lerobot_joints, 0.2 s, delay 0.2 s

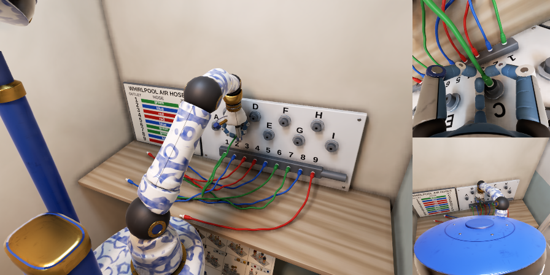R joints 25 34 37 84 -24 59 -19, 614 0 1074, 18 0 -98, 80 58 15, 16, tips 0 -18 132, 15 7 132, -13 4 130. Torso joints 580. Base. Camera -284 -413 1655, 73 46 -50, 50 -87 -7
{"j1.pos": 25.2, "j2.pos": 33.8, "j3.pos": 37.5, "j4.pos": 84.1, "j5.pos": -24.2, "j6.pos": 59.1, "j7.pos": -19.1, "grip.pos": 11, "thumb_x.pos": 0.0, "thumb_y.pos": -17.9, "thumb_z.pos": 131.9, "index_x.pos": 15.4, "index_y.pos": 7.3, "index_z.pos": 131.9, "middle_x.pos": -12.7, "middle_y.pos": 3.6, "middle_z.pos": 130.0, "t1.pos": 580.4, "forward.pos": 0.0, "left.pos": 0.0, "turn_left.pos": 0.0}

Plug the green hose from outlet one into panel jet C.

{"j1.pos": 25.0, "j2.pos": 34.0, "j3.pos": 37.4, "j4.pos": 83.8, "j5.pos": -24.3, "j6.pos": 59.3, "j7.pos": -19.1, "grip.pos": 22, "thumb_x.pos": 0.0, "thumb_y.pos": -21.9, "thumb_z.pos": 132.9, "index_x.pos": 18.5, "index_y.pos": 11.1, "index_z.pos": 132.6, "middle_x.pos": -22.4, "middle_y.pos": 14.8, "middle_z.pos": 133.6, "t1.pos": 580.3, "forward.pos": 0.0, "left.pos": 0.0, "turn_left.pos": 0.0}
